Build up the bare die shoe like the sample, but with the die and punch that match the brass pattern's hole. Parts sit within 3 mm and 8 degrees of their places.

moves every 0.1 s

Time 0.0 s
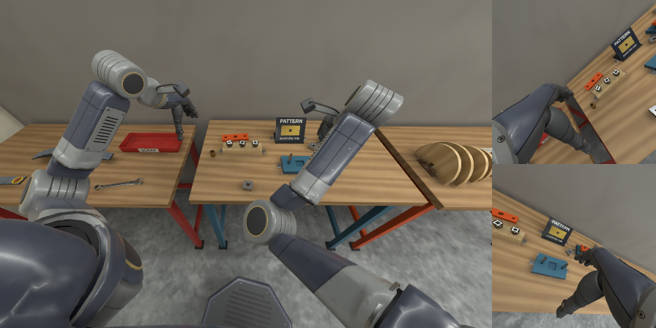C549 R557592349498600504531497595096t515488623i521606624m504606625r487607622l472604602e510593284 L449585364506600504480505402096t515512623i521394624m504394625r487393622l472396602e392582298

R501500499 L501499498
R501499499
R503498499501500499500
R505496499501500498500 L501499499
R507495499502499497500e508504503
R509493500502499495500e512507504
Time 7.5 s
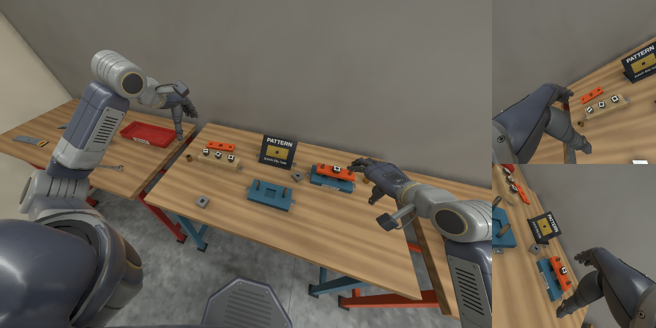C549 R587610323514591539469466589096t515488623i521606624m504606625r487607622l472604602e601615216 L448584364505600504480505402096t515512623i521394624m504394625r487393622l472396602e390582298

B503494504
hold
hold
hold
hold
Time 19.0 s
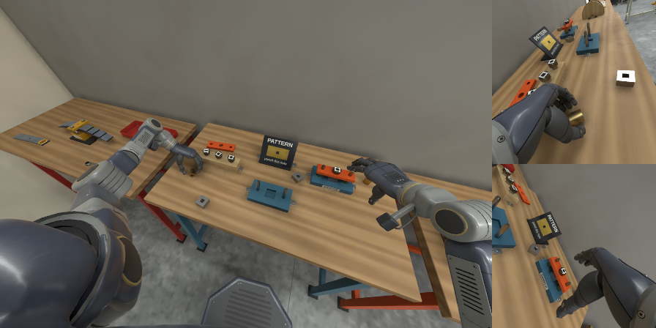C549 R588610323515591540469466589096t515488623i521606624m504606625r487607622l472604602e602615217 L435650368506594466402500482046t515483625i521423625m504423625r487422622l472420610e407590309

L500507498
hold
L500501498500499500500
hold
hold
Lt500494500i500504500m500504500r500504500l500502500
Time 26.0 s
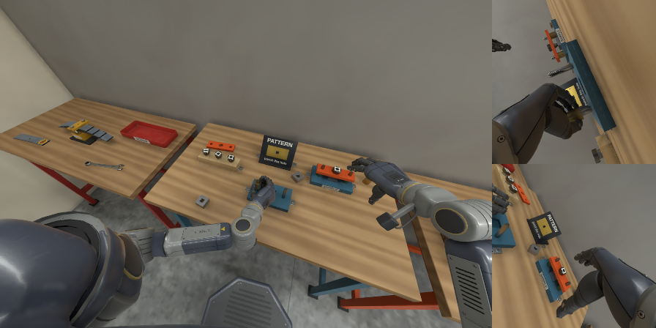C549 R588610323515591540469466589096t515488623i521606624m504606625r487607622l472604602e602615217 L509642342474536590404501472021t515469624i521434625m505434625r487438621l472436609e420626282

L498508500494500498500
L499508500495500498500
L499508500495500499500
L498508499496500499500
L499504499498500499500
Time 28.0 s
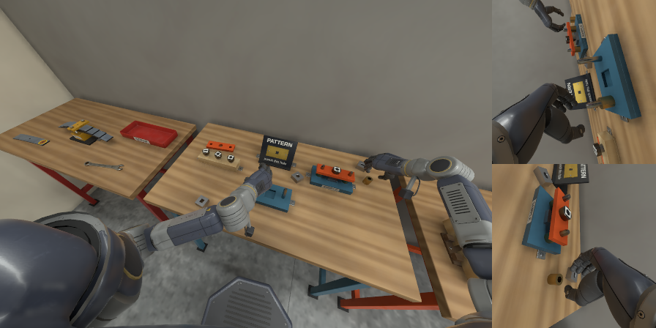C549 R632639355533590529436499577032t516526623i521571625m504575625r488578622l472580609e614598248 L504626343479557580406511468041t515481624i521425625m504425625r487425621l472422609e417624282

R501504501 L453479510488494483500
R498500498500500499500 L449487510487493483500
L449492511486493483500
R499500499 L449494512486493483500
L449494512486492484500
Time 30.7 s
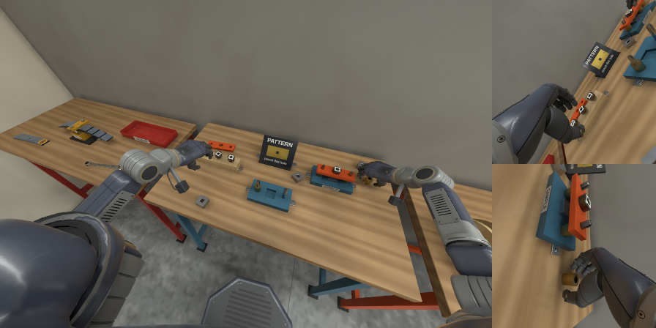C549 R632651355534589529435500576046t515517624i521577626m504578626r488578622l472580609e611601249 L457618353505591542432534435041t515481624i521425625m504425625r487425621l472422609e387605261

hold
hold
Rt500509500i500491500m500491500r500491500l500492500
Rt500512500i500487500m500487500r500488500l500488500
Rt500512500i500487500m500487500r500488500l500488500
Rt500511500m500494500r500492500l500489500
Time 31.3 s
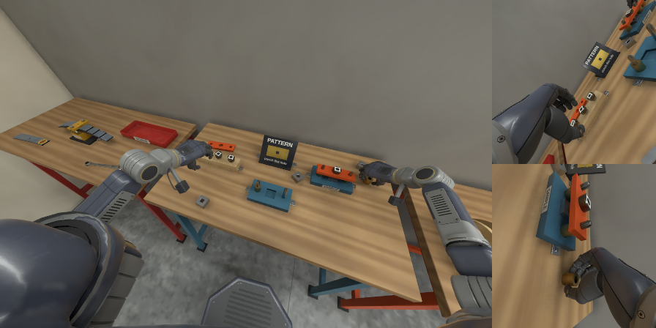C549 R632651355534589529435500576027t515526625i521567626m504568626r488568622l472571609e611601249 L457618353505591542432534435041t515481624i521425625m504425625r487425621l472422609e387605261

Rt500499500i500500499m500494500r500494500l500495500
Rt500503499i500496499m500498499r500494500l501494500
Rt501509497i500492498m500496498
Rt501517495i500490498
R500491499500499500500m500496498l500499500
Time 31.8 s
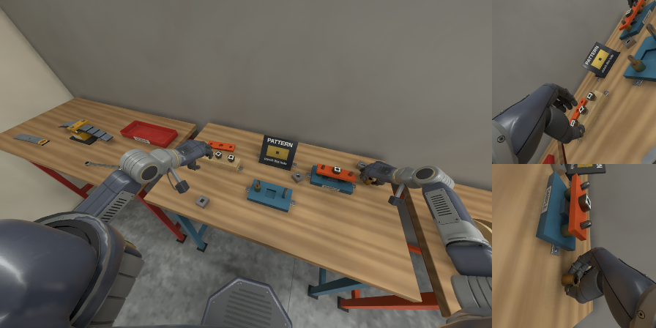C549 R632651355534589529435500576020t515528624i522563626m504564626r488558622l473560609e611601249 L457618353505591542432534435041t515481624i521425625m504425625r487425621l472422609e387605261

R500477499500497500500t501516495i499490497m500494498r500498500l500498500
R498461499500494500500t501515496m501493498
R493448498499492501500
R482447495499491501500m501493497e511478500
R465457490499490501500e509485494
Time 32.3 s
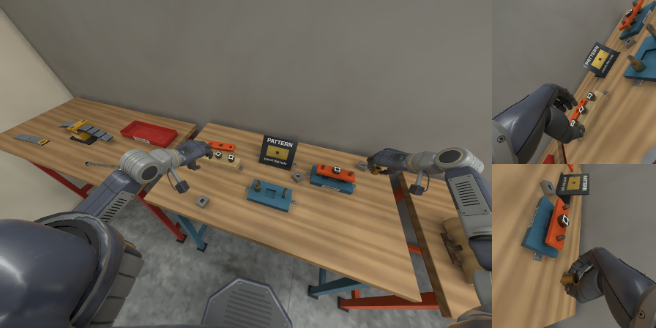C549 R629630355530590532427500568019t515529624i521563626m504564626r488556622l473558609e616593249 L457618353505591542432534435041t515481624i521425625m504425625r487425621l472422609e387605260

R452473487499490501500e504496491
R444488486500490500500e500505491
R441497486500490500500e498509492
R441500485500490501500e497509495
R441500485500489501500e496509498
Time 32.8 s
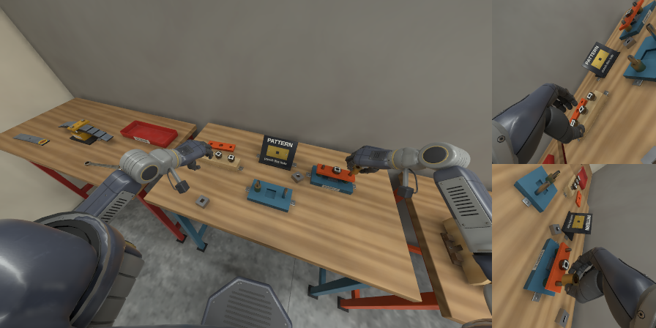C549 R599623348523590536415500553019t516529624i521563626m504564626r488556622l473558609e616595244 L457618353505591542432534435041t515481624i521425625m504425625r487425621l472422609e387605261

R441500485500489501500e495508502
R441500485500490500500e495507505
R441500485500490500500e495506508
R441500485500490500500e494505511
R441500486501490500500e494504513
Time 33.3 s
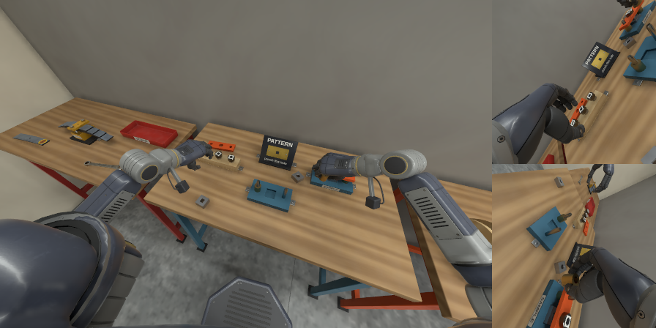C549 R566624340516590540406500535019t516529624i521563626m504564626r488556622l473558609e614599247 L457618354505591542432534435041t515481624i521425625m504425625r487425621l472422609e387605261

R441500486501490501500e493503516
R443501485501490500500
R450504487501491500500
R461508490501493500500
R476509493501495500500
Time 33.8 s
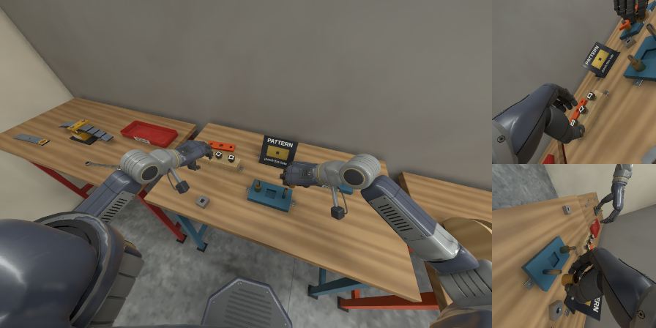C549 R539626334509590543402500520019t516529624i521563626m504564626r488556622l473558609e609602255 L457618354505591542432534435041t515481624i521425625m504425625r487425621l472422609e387605261

R491505496
R499502498
hold
hold
hold
hold
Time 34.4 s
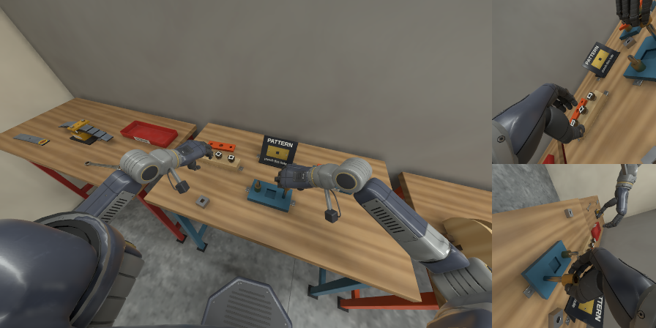C549 R535628333508589544401500517019t516529624i521563626m504564626r488556622l473558609e608603256 L457618354505591542432534435041t515481624i521425625m504425625r487425621l472422609e387605261

hold
R501499499
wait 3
R501501498499500501500
R501503497498500502500
R500506497498500501500
R500509498
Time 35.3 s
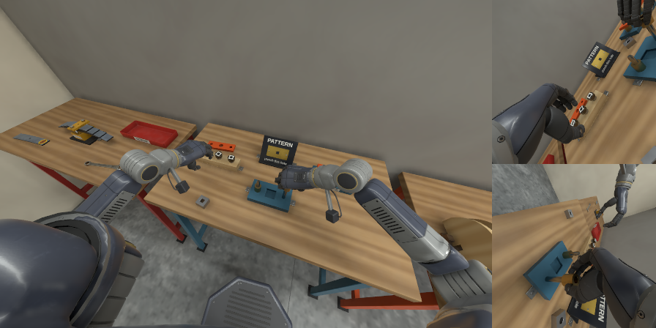C549 R535630333506590542402499517019t516529624i521563626m504564626r488556622l473558609e608604255 L457618354505591542432534435041t515481624i521425625m504425625r487425621l472422609e387605261

R500515499
R500521499e497508493
R500525498e497509492
R501525498
R501522498
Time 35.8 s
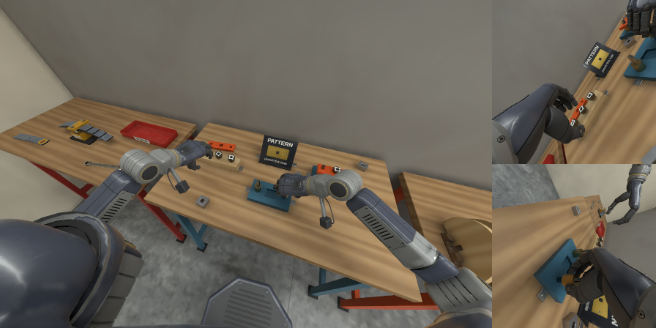C549 R535641333506591542401499517019t515529624i521563626m504564626r488556622l473558609e606608251 L457618353505591542432534435041t515481624i521425625m504425625r487425621l472422609e387605260

R500516498
R500508498
hold
hold
Rt501507498i500495498m500496499 L500507490497497503500t500509500i500492500m500492500r500492500l501495500
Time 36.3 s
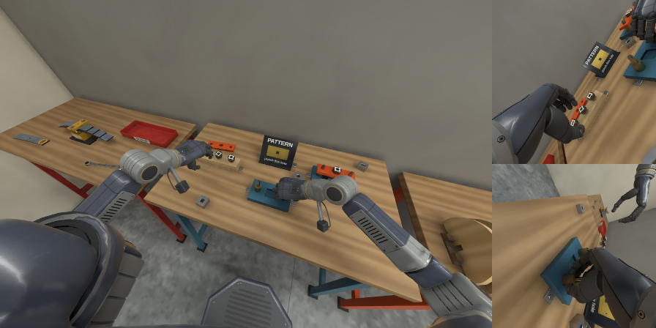C549 R535646333506590542401499517019t515529624i521563626m504564626r488556622l473558609e605610250 L457618353505591542432534435041t515481624i521425625m504425625r487425621l472422609e387605261

R501499499t501500500i501500500m500499500 L499514481494494506500
Rt500499500i500502500m500502500r500502500l500502500 L497520473492491508500l501495500
Rt500498500i500503500m500503500r500503500l500503500 L496526467490488510500l500496500
Rt500497500i499504500m500504500r500505500l500505500 L496529466490487512500
R500497499t500493500i500508500m500507500r500512500l500508500 L496529468491487512500
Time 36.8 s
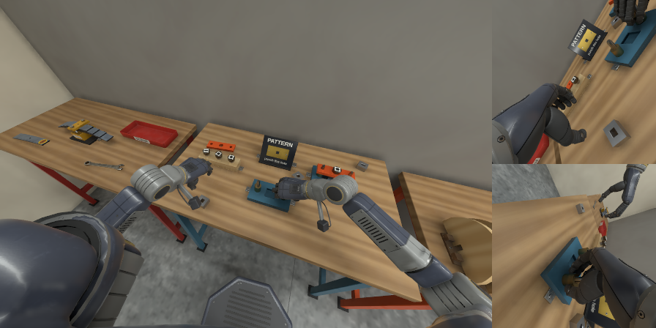C549 R535645333506591542401499517025t515527624i522566626m504568626r488560622l473561609e605610250 L455630339484595527442513420058t515490624i521417625m504417625r487417621l473414609e391610257

R500486499t500491500i500510500m500508499r500517500l500515500 L497527476493489510500
R500475499i500507500r500513500l500514500 L499522485495493508500
R500469499500502501500t500497500 L499513492497497504500
R502467499500505502500 L500505497499499501500
R512469497501511504500e508493493 L500501499
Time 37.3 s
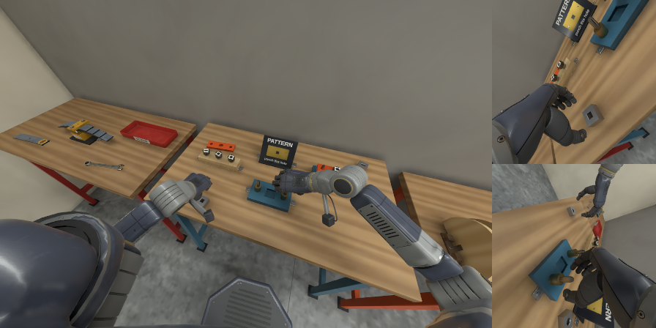C549 R536635333506591542402498519042t515518624i521575626m504575625r488576622l473577609e607606253 L453640331470594517451500413058t515490624i521417625m504417625r487417621l473414609e394614256

R524473494501516506500
R533480492501520507500
R537486492502521508500
R539490492502521508500
R540493492502520507500
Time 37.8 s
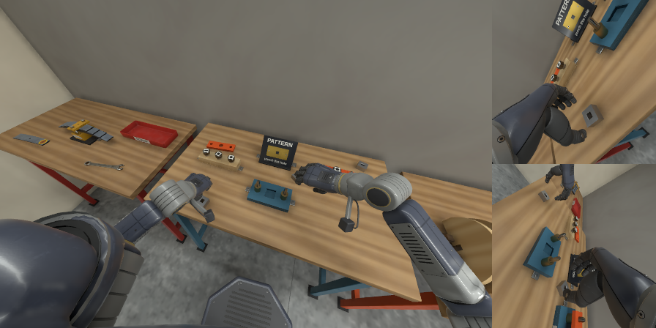C549 R553623329509591541417484554042t515518624i521575626m504576625r488576622l473578609e608610236 L453640331470594516451500413058t515490624i521417625m504417625r487417621l473414609e394614256

R540494492502520507500e492511466
R539494491501521507500e490510469
R539494491501521507500e488510473
R540494492502521507500e486510475
R538494492503519507500
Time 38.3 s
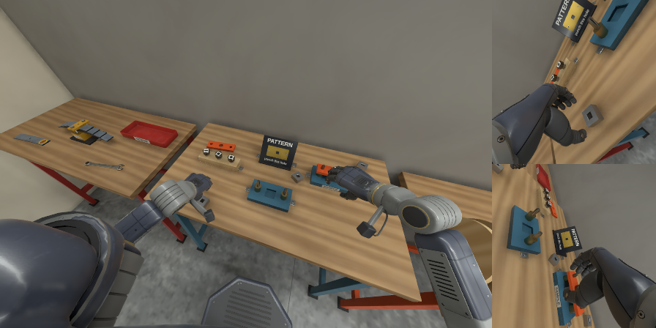C549 R576620325512591540447472580042t515518624i521575626m504576625r488576622l473578609e601616219 L453640331470594516451500413058t515490624i521417625m504417625r487417621l473414609e394614257

R534495492502518506500
R526496494501514504500
R518497496501509503500
R509499498501505501500
hold
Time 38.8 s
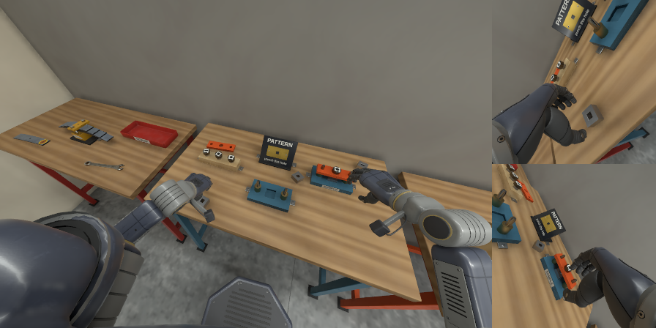C549 R588618323514591540469466589042t515518624i521575626m504576625r488576622l473578609e596620214 L453640331470594516451500413058t515490624i521417625m504417625r487417621l473414609e394614257

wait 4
R499499499
hold
hold
hold
L499509499e495494501
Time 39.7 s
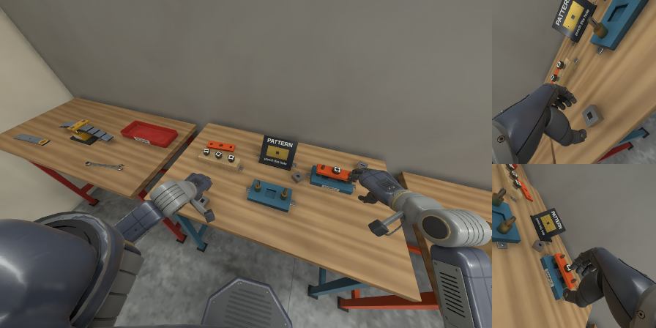C549 R588618323515590540469466589042t515518624i521575626m504576625r488576622l473578609e596620214 L453640331470594516451500413058t515490624i521417625m504417625r487417621l473414609e394614257

L499519499e490487503
L499523499e488486504
L500521499e490488505
L500513499500500500500e493490506
L500505499e495492506
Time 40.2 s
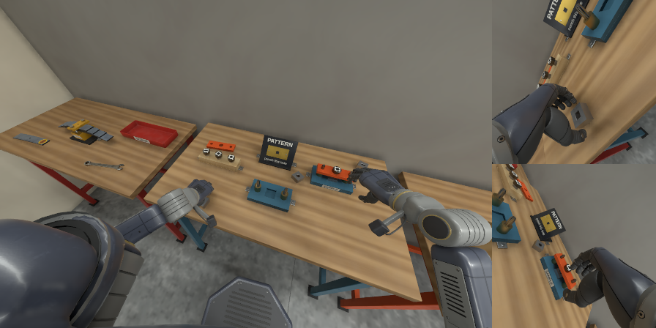C549 R588618323515590540469466589042t515518624i521575626m504576625r488576622l473578609e596620214 L453650331470594516451500413058t515490624i521417625m504417625r487417621l473414609e389608259

Le497495504
hold
hold
Lt500490500i500508500m500508500r500509500l500508500
Lt500487500i500512500m500512500r500512500l500511500
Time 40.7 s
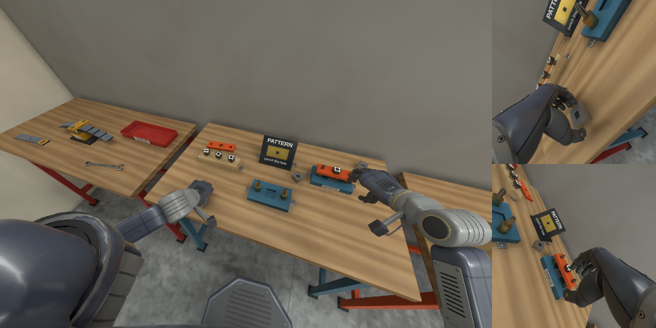C549 R588618323515590540469466589042t515518624i521575626m504576625r488576622l473578609e596620214 L453651331470594516451500413049t515485624i521421625m504421625r487422621l473419610e388606260

Lt500488500i500512500m500512500r500512500l500510500
Lt500497500i500502500m500501500r500505500l500506500
Lt501486497i500507498m500502499r500503500l500504500
Lt503471491i500514496m500506497
Lt504463487i499520495m500510497
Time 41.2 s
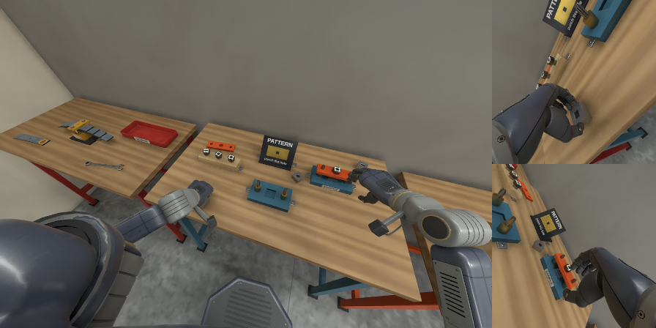C549 R588618323515590540469466589042t515518624i521575626m504576625r488576622l473578609e596620214 L453651331470594516452500413034t515476624i521427625m504427625r487431621l473428610e388606259

Lt503466487i499520494
L505494500t503465487i499523494m500513497r500503500l500503500
L514484501500499500500i500524493
L527476503500498500500
R500500499 L541472505500498500500t503468488m500510497
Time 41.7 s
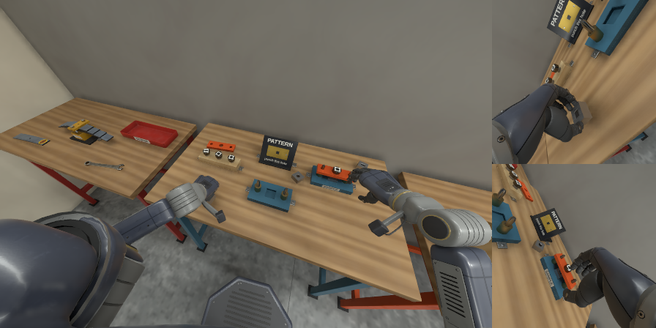C549 R588618323515590540469466589042t515518624i521575626m504576625r488576622l473578609e596620214 L459645332470594516453500412032t515475624i522426626m504428625r487434621l472431610e393611267

L549473505500498500500t503471490i499522494e552530550
L548477504500497500500t503472490m500509497
L546480503500497500500t503473491i498521494e549507549
L546479503t502474492e542486560
L549477504501498500500i499520495m500508498e543474563
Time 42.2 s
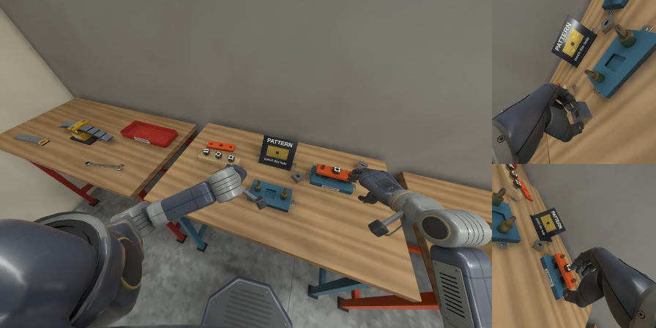C549 R588618323515590540469466589042t515518624i521575626m504576625r488576622l473578609e596620214 L485633335469594514457499410033t515475624i521426626m504429625r487434621l472431610e419617295

L553475506501497500500m501508498e553474554
L556475506500498500500e560477541
L558482504500498500500e560480528
L558492504501498499500t502476492i499519495e556482517
L544514503501498499500m500507498
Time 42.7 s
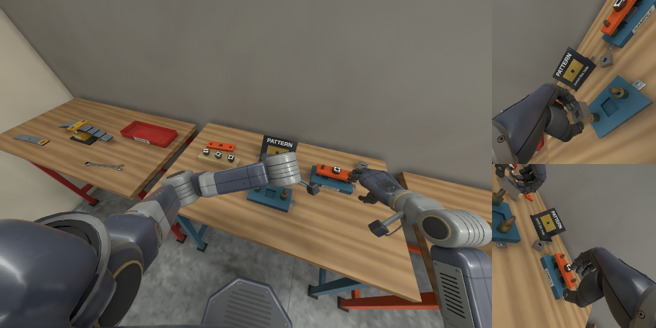C549 R588618323515590540469466589042t515518624i521575626m504576625r488576622l473578609e595620214 L517624339468594512463500407033t515475624i522426626m504429625r487434621l472431610e449605315

L525538502501498499500
L510547501501498500500t502475492i499520495m500508498
L501542499500498500500
L498527498500499499500e495509493
L499511499
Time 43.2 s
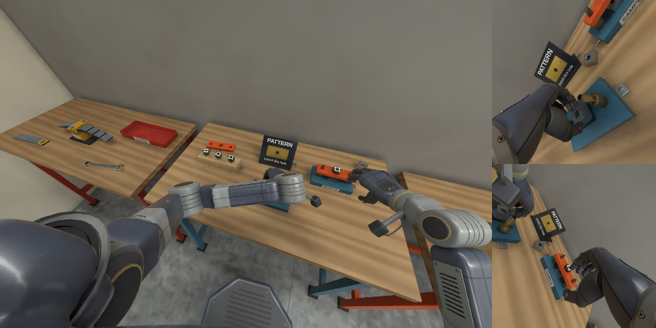C549 R588618323515590540469466589042t515518624i521575626m504576625r488576622l473578609e596620214 L522643339468594511466499406033t515475624i522426626m504429625r487434621l472431610e453611310

hold
L499499499
Lt502476493i498519495m500507498
hold
hold
hold
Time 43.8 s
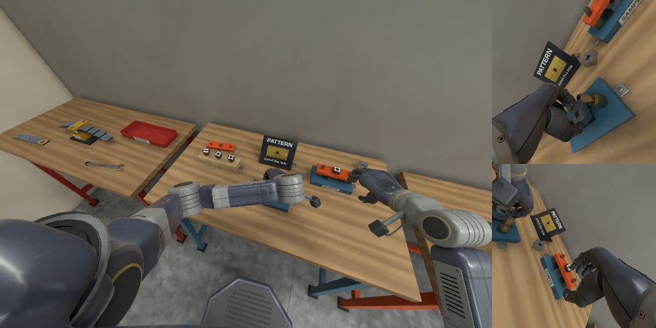C549 R588618323515590540469466589042t515518624i521575626m504576625r488576622l473578609e596620214 L522643339468594511466500406033t515475624i521426626m504429625r487434621l472431610e452611310

hold
Lt501475492i500520495
hold
hold
L498499499501500501500
L498500498504501505500
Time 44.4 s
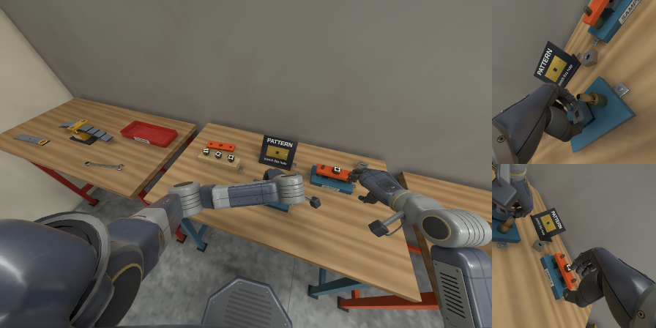C549 R588618323515590540469466589042t515518624i521575626m504576625r488576622l473578609e596620214 L522643339466593512466500406033t515475624i522426626m504429625r487434621l472431610e452611310

L499502497505502507500
L499504497
L499504498501500501500t502476492i499519495
L498504499
L498504499
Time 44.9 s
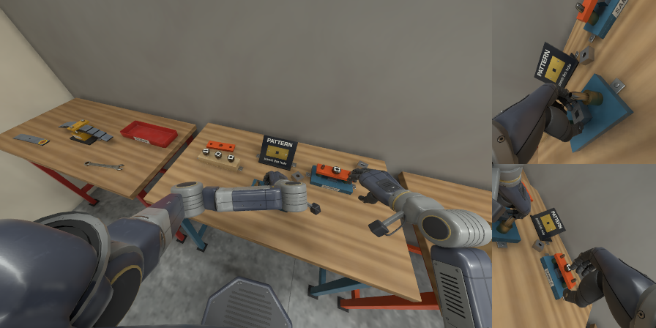C549 R588618323515590540469466589042t515518624i521575626m504576625r488576622l473578609e595620214 L522646339462591517464502407033t515475624i522426626m504429625r487434621l472431610e454611310

L498504499
L499503500
L499502500
hold
L498500499t501474491i499520494
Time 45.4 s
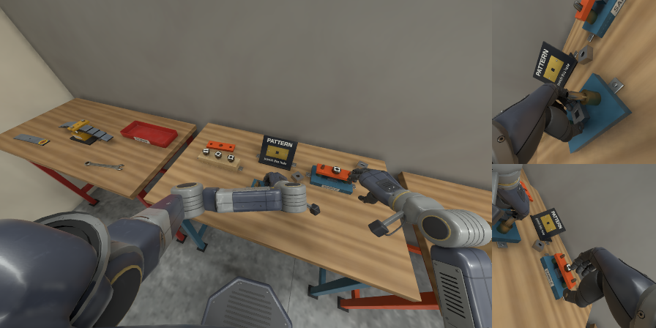C549 R588618323515590540469466589042t515518624i521575626m504576625r488576622l473578609e595620214 L522647339462591517465502407033t515476624i522427626m504429625r487434621l472431610e454612310

hold
L498501500t501482495i499513497m501505499
L498500500t500496499i500503500m500501500
Lt500501500i500499500m500499500r500499500l500499500
Lt500502500i500497500m500497500r500497500l500497500
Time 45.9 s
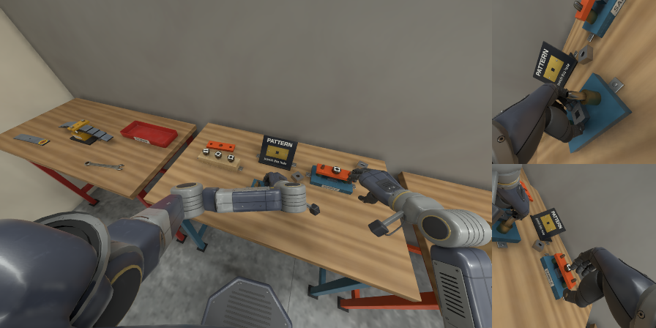C549 R588618323515590540469466589042t515518624i521575626m504576625r488576622l473578609e595620214 L522647339462591517465502407035t516477624i522426626m504429624r487434621l472431610e454612310

Lt500503500i500496500m500495501r500496500l500496500
L499499499t499506500i500495500m500493501r500493500l500493500
L499495499t499515500i500487499m500487500r500483500l500483500
L499482499501501499500t499513500m500490500r500486501l501487500
L498469500503501497500t500508500i499495500r500489500
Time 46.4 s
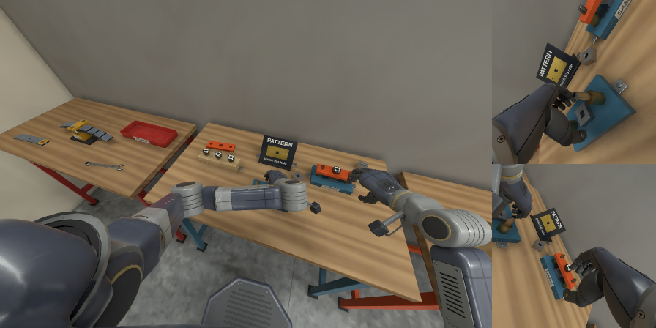C549 R588618323515590540469466589042t515518624i521575626m504576625r488576622l473578609e595620214 L521642339463591518464504407063t515492624i522412625m504415625r487416622l473413610e454611310

L493457505505500493500l500498499e492488510
L485454513506500490500m500499500e481488510
L475465527507500489500i500501500
L467480538506500490500l500499500
L463494544504500490500
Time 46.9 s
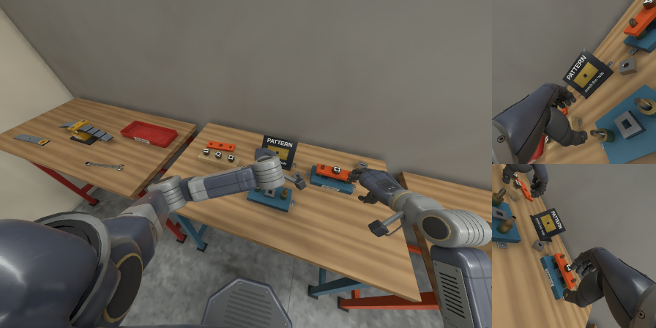C549 R588618323515590540469466589042t515518624i521575626m504576625r488576622l473578609e595620214 L512625351478594527466519408064t515493624i521414626m504414625r487413621l472411609e440608313

L463503545503500490500e455506484
L463506545501500491500
L462506546500499492500
L463506546498499492500
L463506546497499492500e480495495
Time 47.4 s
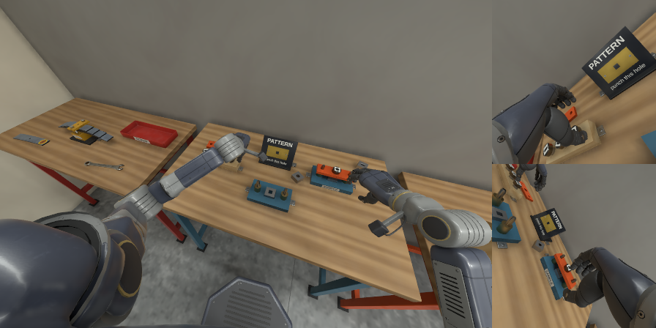C549 R588618323515590540469466589042t515518624i521575626m504576625r488576622l473578609e596620214 L491629379495596527471524407064t515493624i521414626m504414625r487413621l472411609e421610305

L463506547495499493500e484489502
L463506547494499494500e491485507
L463505547492498494500e496482512
L464507546491498495500e502479518
L467511544490499496500e509477521
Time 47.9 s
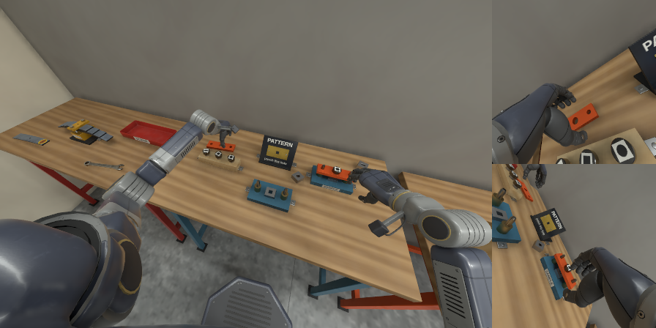C549 R588618323515590540469466589042t515518624i521575626m504576625r488576622l473578609e596620214 L472633404504599512475512404064t515493624i521414626m504414625r487413621l472411609e417601309

L471515539489499496500
L480521527490499497500
L490523514493499498500
L497515505
L500506500499500500500
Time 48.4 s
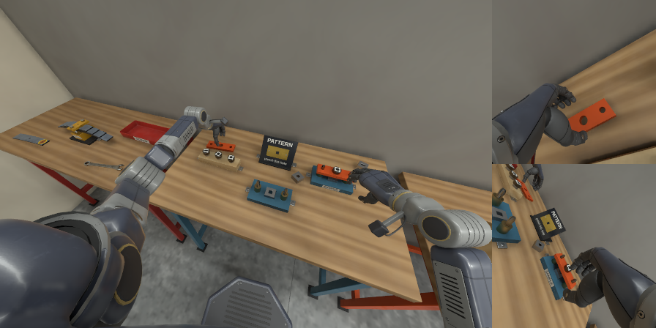C549 R588618322515590540469466589042t515518624i521575626m504576625r488576622l473578609e596620213 L464642415509600498477501403064t515493624i521414626m504414625r487413621l472411609e425595317

hold
hold
hold
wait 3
L501499498
hold
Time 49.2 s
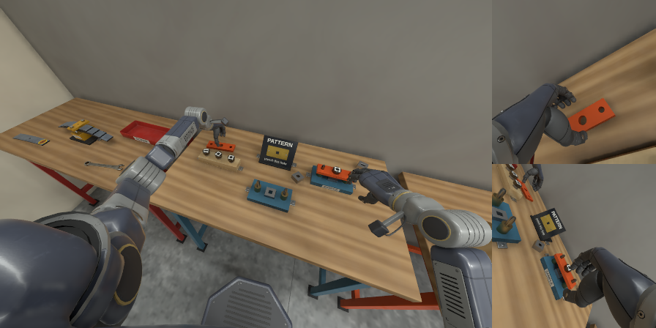C549 R588618322515590540469466589042t515518624i521575626m504576625r488576622l473578609e596620213 L464643415509600498477500403064t515493624i521414626m504414625r487413621l472411609e425595317

hold
L500501499
L500509499
L500518498
L500522498
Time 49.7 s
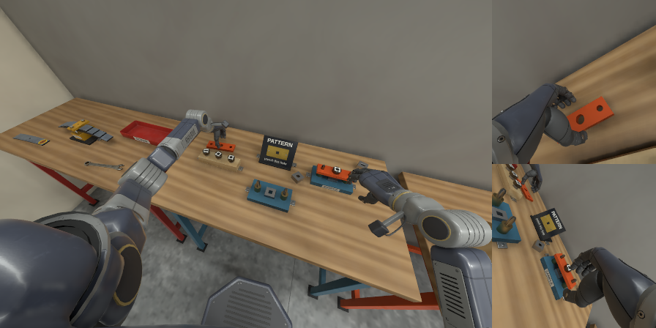C549 R588618322515590540469466589042t515518624i521575626m504576625r488576622l473578609e596620213 L465647415509600498477500403064t515493624i521414626m504414625r487413621l472411609e426596317

L500520499
L499513499
hold
L500500499
hold
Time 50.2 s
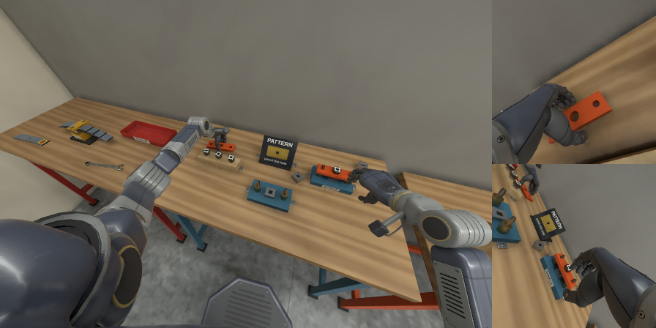C549 R588618322515590540469466589042t515518624i521575626m504576625r488576622l473578609e596620213 L465653415509600498477500403064t515493624i521414626m504414625r487413621l472411609e428598316

hold
Lt500495500i500504500m500504500r500504500l500504500
Lt500487500i500511500m500512500r500512500l500512500
Lt500487500i500512500r500512500l500512500
Lt500489500i500512500m500512500r500512500l500511500
Lt500501500i500502500m500501500r500505500l500504500
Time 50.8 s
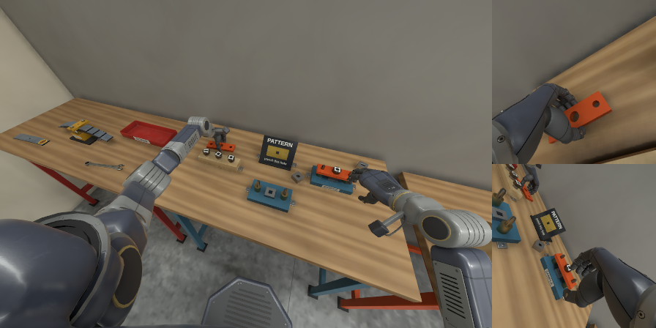C549 R588618322515590540469466589042t515518624i521575626m504576625r488576622l473578609e596620213 L465653415509600498477500403045t515484625i521425626m504424625r487425622l473425609e428598316

Lt501486498i500506499m500502499r501502500
Lt502470493i500513497m500505498r501504499
Lt503460487i500518495m500508497r501505499
L500497498i499519495
L501483498t503460486i499523494m501512497l500504500
